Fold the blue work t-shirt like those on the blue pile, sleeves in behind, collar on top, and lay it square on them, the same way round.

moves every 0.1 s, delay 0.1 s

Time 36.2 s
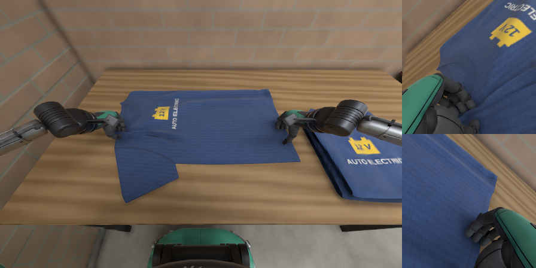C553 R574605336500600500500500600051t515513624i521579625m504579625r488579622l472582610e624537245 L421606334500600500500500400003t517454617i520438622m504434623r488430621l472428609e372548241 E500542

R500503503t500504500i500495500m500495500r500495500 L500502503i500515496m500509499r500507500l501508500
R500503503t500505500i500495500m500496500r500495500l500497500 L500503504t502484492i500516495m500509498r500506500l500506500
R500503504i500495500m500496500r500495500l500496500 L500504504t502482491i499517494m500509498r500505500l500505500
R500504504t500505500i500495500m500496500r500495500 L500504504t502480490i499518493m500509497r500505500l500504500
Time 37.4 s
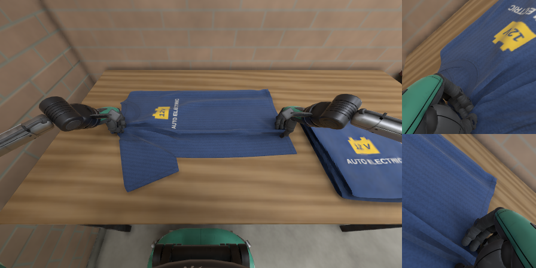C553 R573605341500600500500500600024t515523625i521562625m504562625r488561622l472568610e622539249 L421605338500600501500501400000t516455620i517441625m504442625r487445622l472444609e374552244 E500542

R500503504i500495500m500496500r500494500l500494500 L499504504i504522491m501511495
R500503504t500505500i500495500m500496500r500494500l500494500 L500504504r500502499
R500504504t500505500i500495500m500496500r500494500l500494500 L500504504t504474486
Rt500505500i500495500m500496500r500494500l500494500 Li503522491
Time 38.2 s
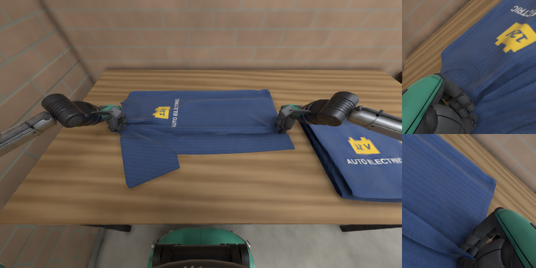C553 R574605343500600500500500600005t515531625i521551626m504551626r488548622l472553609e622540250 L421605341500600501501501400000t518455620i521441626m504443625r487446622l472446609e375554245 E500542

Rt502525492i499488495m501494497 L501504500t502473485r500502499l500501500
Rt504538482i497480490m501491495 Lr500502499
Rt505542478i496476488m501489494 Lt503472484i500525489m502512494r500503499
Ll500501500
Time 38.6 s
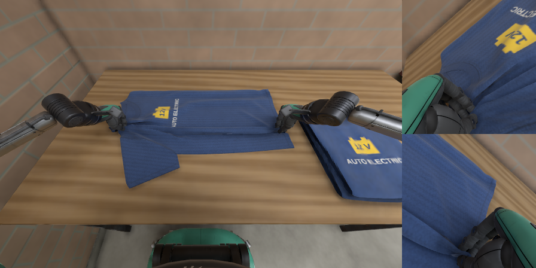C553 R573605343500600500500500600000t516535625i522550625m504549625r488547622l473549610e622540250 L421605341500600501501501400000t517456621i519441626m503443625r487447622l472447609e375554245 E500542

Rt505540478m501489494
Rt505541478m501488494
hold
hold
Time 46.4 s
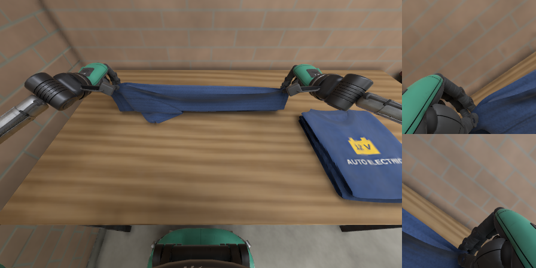C553 R575577367500587550500450587000t516536624i522550625m506549626r488547622l473549610e621541251 L420576365500587550500550413000t518455621i521440626m505443626r487450622l472449609e378558247 E500542

R500510495502500500500 L499511495502500500500
R500512492502500500500 L500514493502500500500
R500512490502500500500 L500513491503499500500
R500512487503500500500 L500512488503499500500
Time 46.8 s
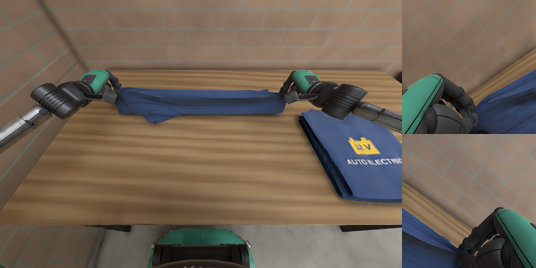C553 R575581365500586552500448586000t516536624i522550625m506549626r488547622l473549610e622542250 L420580363500585552500552415000t518455621i521440626m505443626r487450622l472449609e377559245 E500542

R501510484503500500500 L499511484502500500500
R501508481503500500500 L498509480503500500500e493492481
R501508478 L498509478
R500509477502500500500 L499510477502500500500
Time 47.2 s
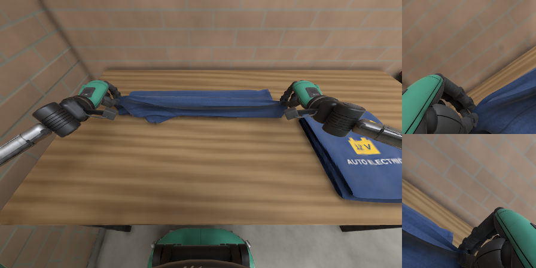C553 R575586357500583556500444583000t516536624i522550625m506549626r488547622l473549610e624539243 L420585355500583556500556417000t518455621i521440626m505443626r487450622l472449609e375557235 E500542

R500510479 L499510479
R500513481499500500500 L499513481499499500500
R500515483497500500500 L499515483498499500500
R500516485497500500500 L499516485497500500500
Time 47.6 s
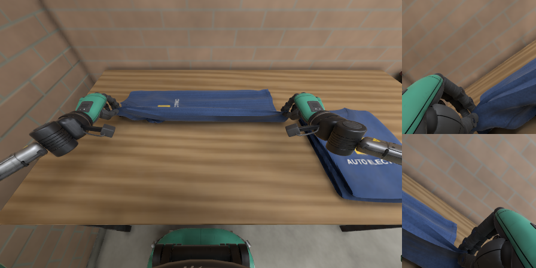C553 R575590349500583556500444583000t516536624i522550625m506549626r488547622l473549610e625536240 L420590347500583556500556417000t518455621i521440626m505443626r487450622l472449609e374556229 E500542

R500516486497500500500 L499516486497500500500
R500515488496500500500 L499515489496500500500
R500514491495500500500 L500514491495500500500
R500513493495500500500 L500512493495500500500
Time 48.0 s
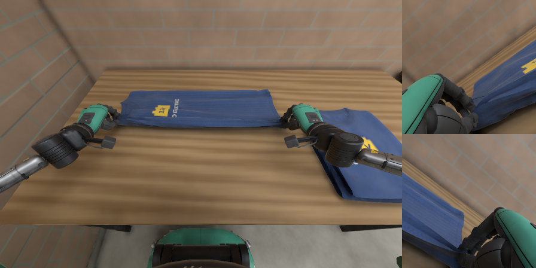C553 R575597344500586551500449586000t516536624i522550625m506549626r488547622l473549610e625535238 L420597342501586552500552414000t518455621i521440626m505443626r487450622l472449609e374556225 E500542

R501511494496500500500 L500511494495500500500
R501506497497500500500
L500502499
hold
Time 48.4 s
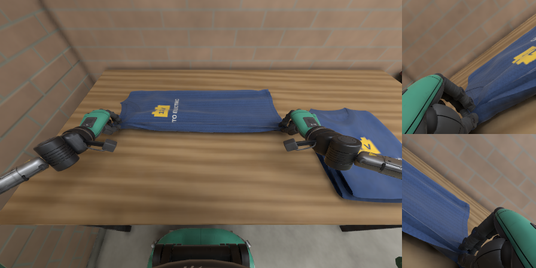C553 R575601342500589547500453589000t516536624i522550625m506549626r488547622l473549610e625536238 L420600340501588547500547412000t518455621i521440626m505443626r487450622l472449609e373555225 E500542

hold
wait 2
R500500498502500500500 L500500498502500500500
R500500496503500500500 L500501496503500500500e502503493
R500501495504500500500 L500502494504500500500
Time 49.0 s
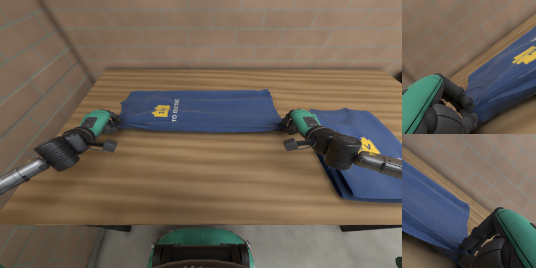C553 R575601341500588548500452588000t516536624i522550625m506549626r488547622l473549610e625535237 L420601339501587548500548413000t518455621i521440626m505443626r487450622l472449609e374556224 E500542

R500501495505500500500 L500501494504500500500
R500502494505500500500 L500502494505500500500
R500501494505500500500 L500501494505500500500
R500501495504500500500 L499502494504499500500
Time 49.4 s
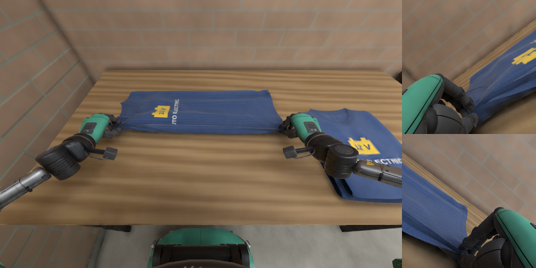C553 R575602339500584554500446584000t516536624i522550625m506549626r488547622l473549610e625535237 L420601337501584554500554416000t518455621i521440626m505443626r487450622l472449609e377561218 E500542

R500501496503500500500 L499501495503500500500
L499501497502500501500
hold
hold
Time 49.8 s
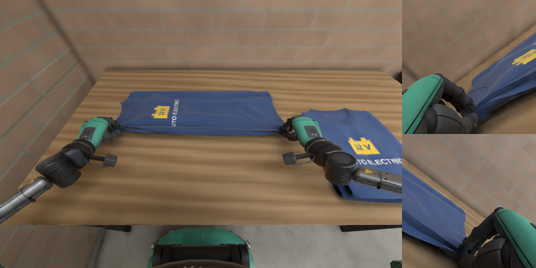C553 R575602338500582557500443582000t516536624i522550625m506549626r488547622l473549610e625535236 L420602336500582557500557418000t518455621i521440626m505443626r487450622l472449609e379563215 E500542

hold
L500499500
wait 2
R500499499499500500500t505539479 L500499499498500499500t502472484i499525489
R500498498497500500500t503526489i498489495m499498497r499509501l498507501 L500498499497500499500t500485493i499514494m499504497r499492501l498492502
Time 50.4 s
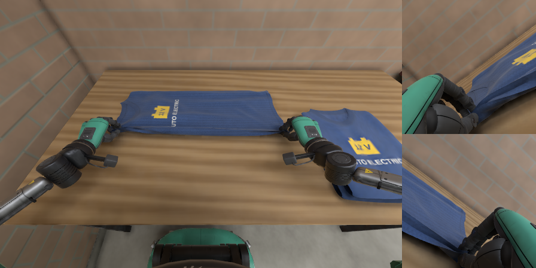C553 R575602338500582557500443582000t516536624i522550625m506549626r488547622l473549610e625535236 L420602336500582557500557418000t518455621i521440626m505443626r487450622l472449609e378562215 E500542

R500498498496500500500t500496499i500514501m498515500r498523502l496523502 L499498499496500500500t498514502i501492499m499487499r499478502l498478503
R501498498495500500500t499476500i500530500m498532500r499531500l499532501 L499498498495500501500t498533503i502478499m499474499r499469500l500472501
R501498498495500500500t499469500i499531499r500523499l502530498 L500498498495500500500t497538503i501475499m500476499r501477499l502477499
R500498498496500500500i499524498m500518499r502512498l502516498 L500498498496500500500t499527501m500484500l501487498
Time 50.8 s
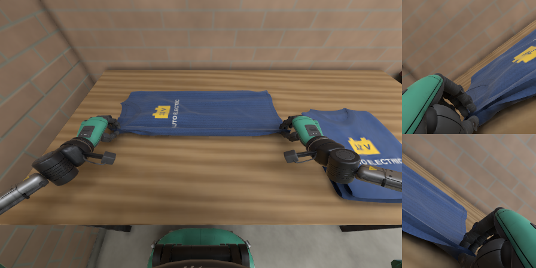C553 R575602337500586551500449586029t515525624i522569627m504570626r486573623l470575612e625533236 L420601335500586552500552414033t516474624i521427626m504425625r486425623l470425612e375557218 E500542

R499498498496500500500t500490500i499510499m500509499r501509499l502507498 L499498498496500500500t500510500i500493500r501493499l501491498
R499499498495500500500t500494500i500502500 L499498498496500500500t500504500l501495499
R500499498495500500500t500495500 L500498498496500500500t500503500
R500498498496500500500l500501500 L500498499495500500500t500501500i500501500
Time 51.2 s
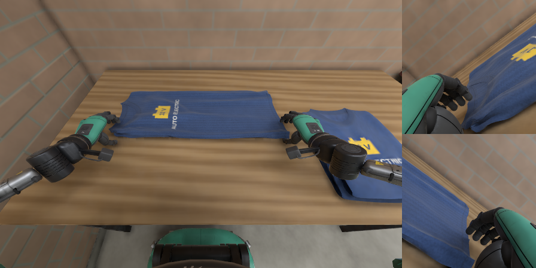C553 R575601336500589546500454589059t515510624i521585625m504584625r487584622l473586609e626532235 L420601334501589546500546411061t515491624i521415625m504415625r488416622l472414609e373552220 E500542

R500498498496500500500 L500497499495500500500t500499500
R500498499496500500500t500501500 L500497498496500500500
R500498498496500500500 L500498498496500500500
R500498498496499500500 L499498498496500500500
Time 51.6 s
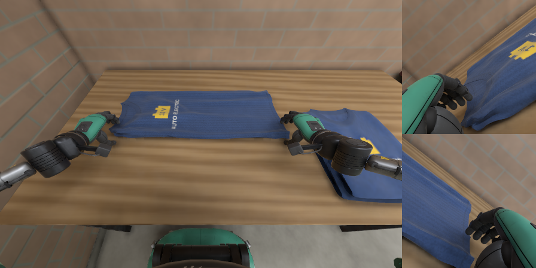C553 R575600335500592540501460592062t515508624i521584625m504584625r487585622l472587609e626531235 L420600333501592540500540408060t515491624i521416625m504415625r488415621l472413609e371547223 E500542

R500498499495499500500t500501500 L499497499496500500500
R500498499495500500500 L500498498495500500500
R500498498496500500500 L500498498495500500500
R500498498496500500500 L500498499496500500500
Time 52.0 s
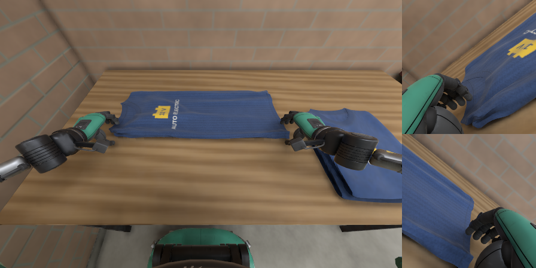C553 R575600334500594534500466594061t515509624i521584625m504585625r487585622l472587609e626530235 L420599332501594534500534406060t515491624i521416625m504415625r488415621l472413609e370543225 E500542

hold
hold
hold
Le501504499
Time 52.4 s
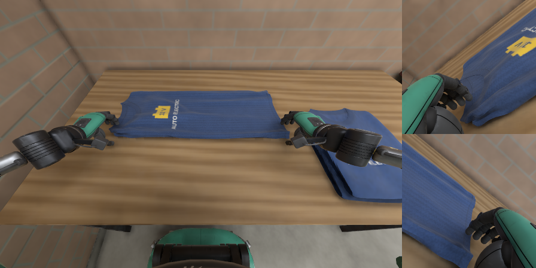C553 R575600334500595531500469595061t515509624i521584625m504585625r487585622l472587609e626530235 L420599332501595531500531405060t515491624i521416625m504415625r488415621l472413609e370542226 E500542

Le504515495
L501500499e507525490
Le510530489
L501500499499500500500e513534489
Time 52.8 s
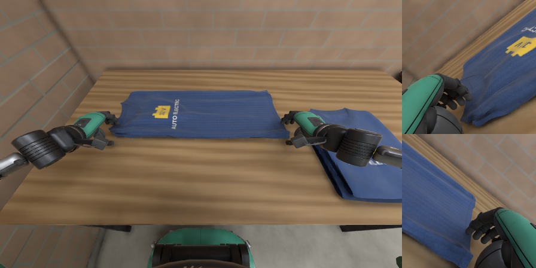C553 R575599334500595531500469595061t515509624i521584625m504585625r487585622l472587609e626530235 L420599331500595532500532405060t515491624i521416625m504415625r488415621l472413609e372551222 E500542

L502501500e516536490
Le518535490
L501500500e520535490
Ri500501500r500501500 L501500500i500499500l500499500e523535492
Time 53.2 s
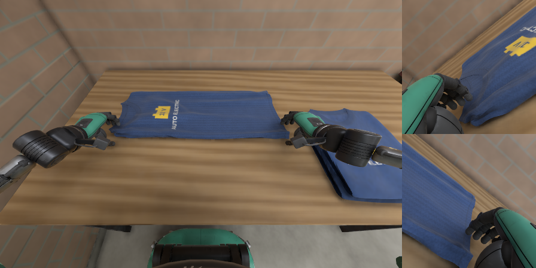C553 R575600334500595531500469595061t515509624i521584625m504585625r487585622l472587609e626530235 L420599331500595531500531405060t515491624i521416625m504415625r488415621l472413609e380567218 E500542

R500495500499499499500t500498500i500503500m500502500r500503500l500501500 L502495500499502500500t500502500i500497500m500498500r500498500l500498500e515522498
R500488501497497499500 L502487501497504501500
R500483502496496499500l500501500 L502481501496505501500r500498500l500499500
R500480503495496499500l500501500 L503480501496506501500
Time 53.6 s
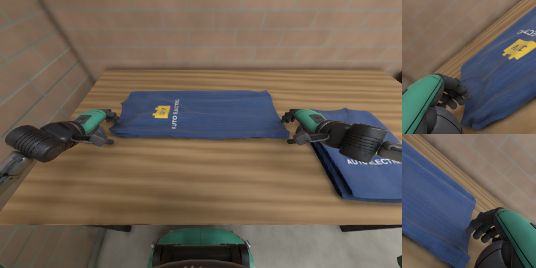C553 R575596334500596528497472596064t515507624i521587625m504586625r487587622l472588609e626529234 L421596331500596528496528404064t515492624i521413625m504414625r487413621l472411609e383571218 E500542

R499482503495495499500 L504481502495507502500
R499486504495494499500 L506484502495508502500
R498490505496492498500 L508488503496509502500
R497492507497491499500 L510491503497511502500
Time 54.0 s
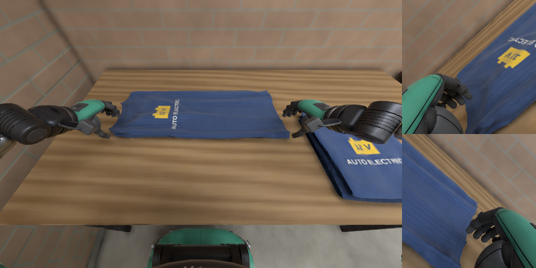C553 R574590335500598521489479597065t515507624i521587625m504586625r487588622l472589609e626527234 L423589332500598521485521403064t515493624i521413625m504414625r487413621l472411609e377563225 E500542

R497493509497491499500 L513492503498512501500
R497494510498490499500 L516493503498512501500
R496496512498490498500 L520494504498512502500
R496495514498490498500 L523493505498513502500
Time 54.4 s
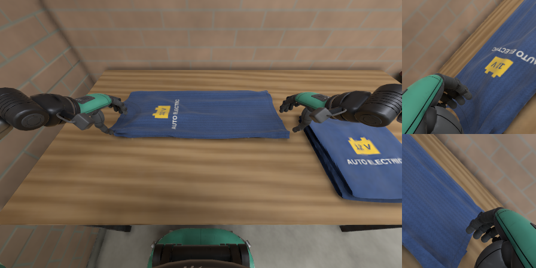C553 R573587339499599517475483595065t515507624i521587625m504586625r487588622l472589609e625530237 L429586333501598517468517407064t515493624i521413625m504414625r487413621l472411609e374557231 E500542

R495496516497489499500 L526494505497514501500
R495496518497489499500e495514520 L527495505497514501500
R494496519498489498500 L530495505498514502500
R494496519498489498500 L531495505498515502500
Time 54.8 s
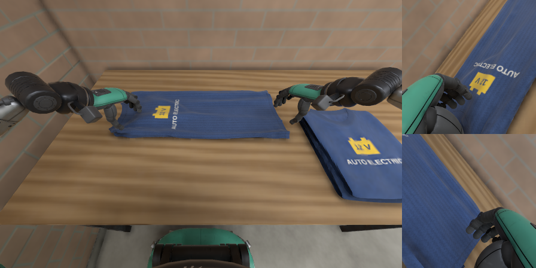C553 R570585347499599512458489590065t515507624i521587625m504586625r487588622l472589609e623538247 L441584335501599513447511416064t515493624i521413625m504414625r487413621l472411609e377559245 E500542

R493498519497488498500 L532496504497515502500
R493498519498488498500 L531497505497515502500
R493499519498489499500 L530498505498515502500
R493499518498489499500 L529499504498514501500
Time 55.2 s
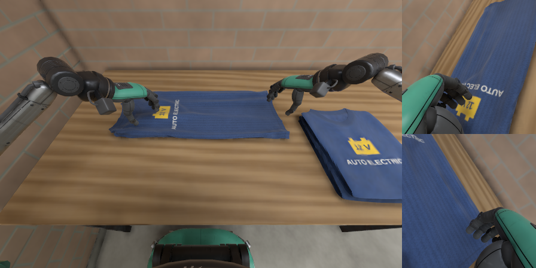C553 R567585355500600508443493582065t515507624i521587625m504586625r487588622l472589609e618545257 L454583337500600508429506429064t515493624i521413625m504414625r487413621l472411609e385565258 E500542

R493500517498488499500 L528499503498514501500
R493500516499488499500 L527500503499515501500
R493501516499489499500 L526501503499515500500
R493502515499489499500 L525502503499514500500
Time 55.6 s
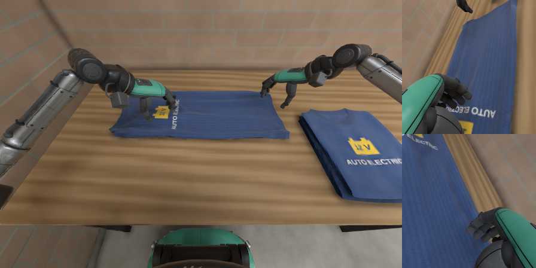C553 R565585362500600505431496572065t515507624i521587625m504586625r487588622l472589609e613548265 L464583339500600506417504444064t515493624i521413625m504414625r487413621l472411609e392567266 E500542

R492502515499489500500 L525503503499514501500
R492502515499490500500 L525504503499514501500
R493503515499490500500 L524504503499513500500
R493503514499490499500 L523505503499512500500
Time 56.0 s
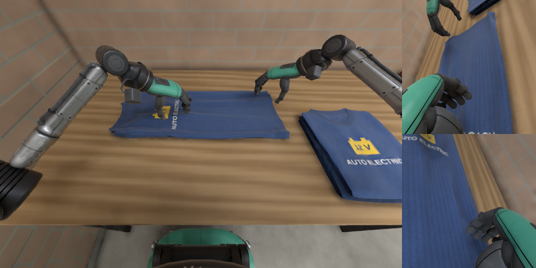C553 R561586368499600503420498560065t515507624i521587625m504586625r487588622l472589609e606550274 L475584340500600504407502463064t515493624i521413625m504414625r487413621l472411609e400568274 E500542

R493504513499491499500 L522505502499512500500
R493504513500491500500 L522506502499512500500
R494504513500491500500 L521506502500511501500
R494504512499492500500 L520506502500511501500
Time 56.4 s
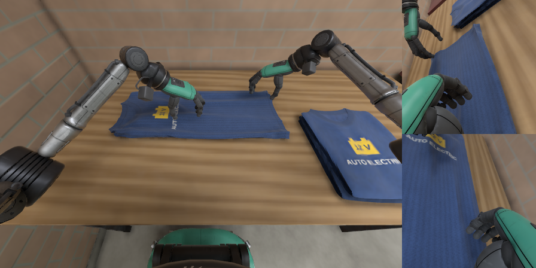C553 R558589375499600502411499546065t515507624i521587625m504586625r487588622l472589609e596550284 L486588341500600502402501482064t515493624i521413625m504414625r487413621l472411609e410568282 E500542

R494504511499493499500 L518505502499510500500
R494504510500493499500 L516506501499509500500
R494503509500493500500 L515505501500508500500
R495503508499494500500 L514505501500507500500
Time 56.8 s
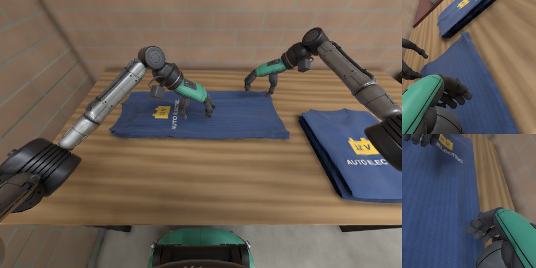C553 R556590379500600500407500538065t515507624i521587625m504586625r487588622l472589609e589548290 L492590342500600501400500494064t515493624i521413625m504414625r487413621l472411609e416568285 E500542

R497503506 L509503501500505500500
R499501502500499499500 L503501500
L501500499
L500500499500500500500
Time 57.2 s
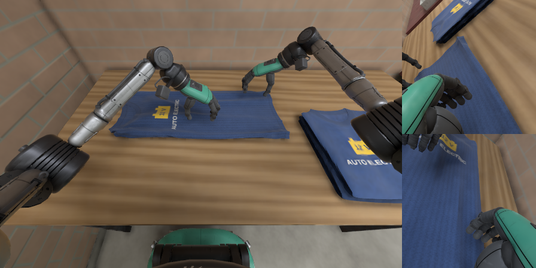C553 R555591380500600499406500534065t515507624i521587625m504586625r487588622l472589609e583546293 L496591343500600501400500500064t515493624i521413625m504414625r487413621l472411609e420567287 E500542

R500499500
L501500500
L503499501 B500500502
L505499500500501500500 B500500505
L506499499500502500500 B500500508
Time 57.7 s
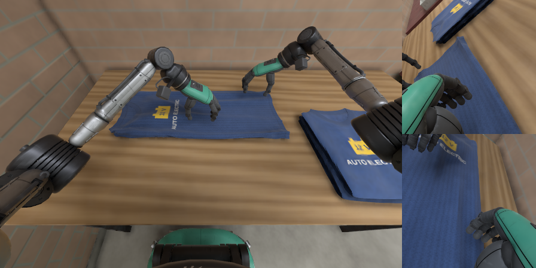C553 R555591381500600500406501534065t515507624i521587625m504586625r487588622l472589609e583546293 L496591343500600500400500500064t515493624i521413625m504414625r487413621l472411609e420567287 E500542

L508500499500502500500 B500500510
L511500500500502500500 B500500512
L513500500500503500500 B500500514
L514499499500503500500 B500500516
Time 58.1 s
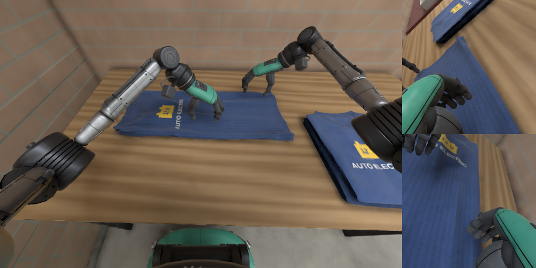C553 R555591381500600500406500534065t515507624i521587625m504586625r487588622l472589609e583546293 L500591343500600500400500503064t515493624i521413625m504414625r487413621l472411609e423567288 E500542

L516499498500504500500 B500500518
L517499498500504500500 B500500519
L519499498500504500500 B500500521
L520500498501504500500 B500500522
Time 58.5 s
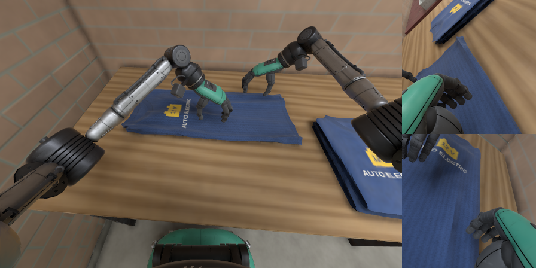C553 R555591381500600500406501534065t515507624i521587625m504586625r487588622l472589609e582546294 L508591342500600500400500510064t515493624i521413625m504414625r487413621l472411609e430565291 E500542

L520500498501504500500 B500500523
L521499497500505500500 B500500523
L521499496500505500500 B500500523
L521499496500505500500 B500500524
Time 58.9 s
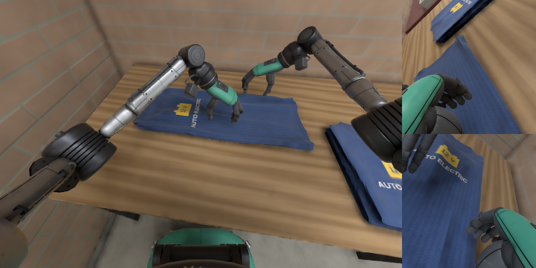C553 R555591381500600500406501534065t515507624i521587625m504586625r487588622l472589609e582546294 L517591341500600500401500517064t515493624i521413625m504414625r487413621l472411609e437564292 E500542

L520500496500505500500 B500500524
L520500495500504500500 B500500523
L519499495500504500500 B500500522
L519499495501504500500 B500500522
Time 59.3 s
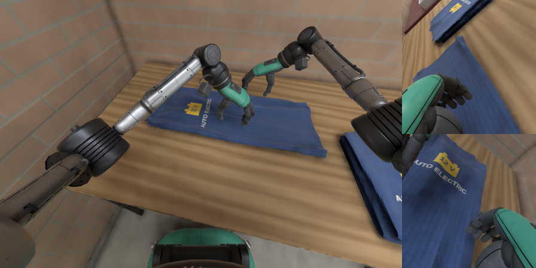C553 R555591381500600500406501534065t515507624i521587625m504586625r487588622l472589609e582546294 L525591340500600500403500523064t515493624i521413625m504414625r487413621l472411609e445561294 E500542

L518500495501504500500 B500500520
L516500495500504500500 B500500519
L514499496500504500500 B500500517
L513499496500503500500 B500500516
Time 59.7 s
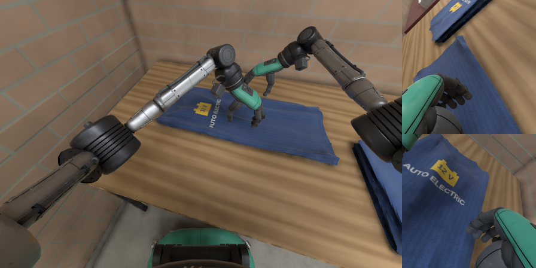C553 R555591381500600500406501534065t515507624i521587625m504586625r487588622l472589609e583546294 L533591338500600500404500529064t515493624i521413625m504414625r487413621l472411609e451559294 E500542

L511500496500502500500 B500500513
L509500496500502500500 B500500511
L508499497 B500500509
L506499498500501499500 B500500507
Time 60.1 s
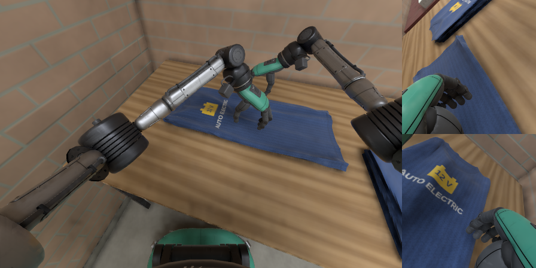C553 R555591381500600500406501534065t515507624i521587625m504586625r487588622l472589609e583546293 L537591336500600500405500532064t515493624i521413625m504414625r487413621l472411609e455559294 E500542

L503499499 B500500505
L501500499500501500500
hold
hold
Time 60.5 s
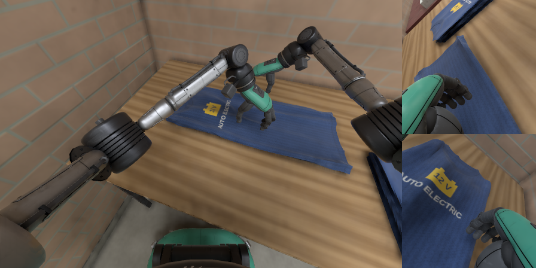C553 R555591381500600500406501534065t515507624i521587625m504586625r487588622l472589609e583546293 L539591336500600500406501533064t515493624i521413625m504414625r487413621l472411609e456558294 E500542

hold
hold
R500504500 L500504499
R500508499 L500509499e497500501
R500512499 L500513499e494499502
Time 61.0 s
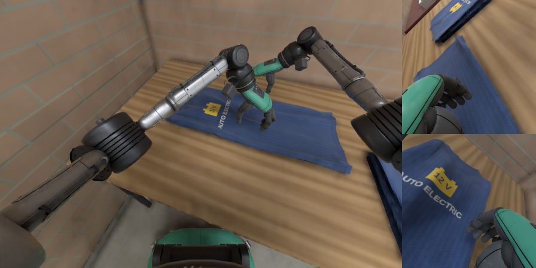C553 R555592381500600500406500534065t515507624i521587625m504586625r487588622l472589609e583547293 L539592336500600500406500534064t515493624i521413625m504414625r487413621l472411609e456558294 E500542

R500513499 L499514500e494498502
R499514499 L499515499e494498502
R499514500 L499514498e495498502
R500513499 L499513498e496499501
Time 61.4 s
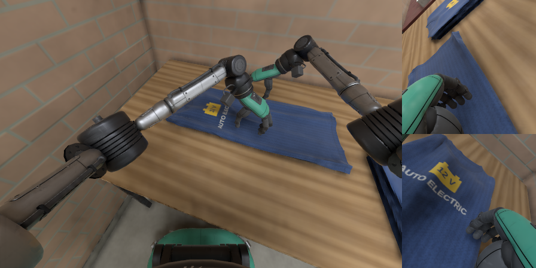C553 R555597380500600500406500534065t515507624i521587625m504586625r487588622l472589609e582549293 L539598335500600500406500534064t515493624i521413625m504414625r487413621l472411609e454558295 E500542

R500510499 L500510500e497499501
R500505500 L500505500
hold
R500499500501500500500
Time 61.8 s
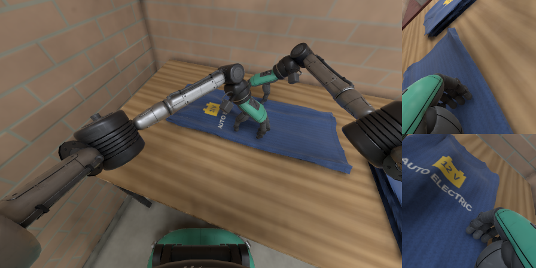C553 R555602380500600499406501534065t515507624i521587625m504586625r487588622l472589609e581550293 L539602335500600500406500534064t515493624i521413625m504414625r487413621l472411609e453557295 E500542

L500500499
hold
hold
R500501500 L500501500
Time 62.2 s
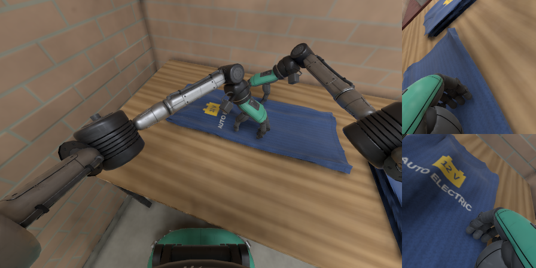C553 R555602380500600500406500534065t515507624i521587625m504586625r487588622l472589609e582550293 L539602335500600500406500534064t515493624i521413625m504414625r487413621l472411609e453557295 E500542

R500502500 L500502500
R499503500 L500503500
R500503500 L500504500
R500504499 L500504499
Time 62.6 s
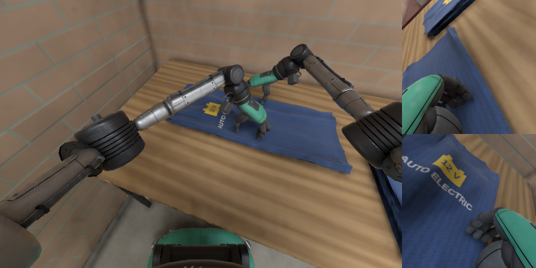C553 R555603380500600500406500534065t515507624i521587625m504586625r487588622l472589609e581551293 L539603335500600500406500534064t515493624i521413625m504414625r487413621l472411609e453558295 E500542

R500504499 L500503499
R500503500 L500503500
R500503500 L500504500
R500503500 L500504500
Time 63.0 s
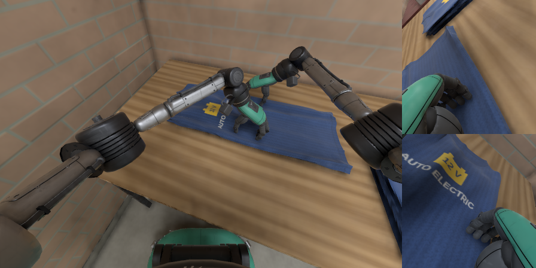C553 R555604380500600500406500534065t515507624i521587625m504586625r487588622l472589609e581551293 L539605335500600500406500534064t515493624i521413625m504414625r487413621l472411609e453558295 E500542

R500503499m500501500 L499504500m500499500
R500503499
R500504500 Lt500501500
Rt501500501i500499500m501501501
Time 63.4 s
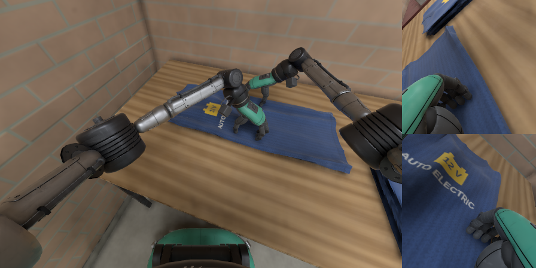C553 R555605381500600501406500534065t515507624i521587625m504586625r487588622l472589609e581551293 L539605335501600500406501534064t515493624i521413625m504414625r487413621l472411609e453559295 E500542

L500504500m500499501
R501504500
Rm500502501
Ri501500500 Lm500498501
Rt500501500i500498500m500499500r500495500l500496500
Rt500506500i500496500m500498500r500493500l500494500
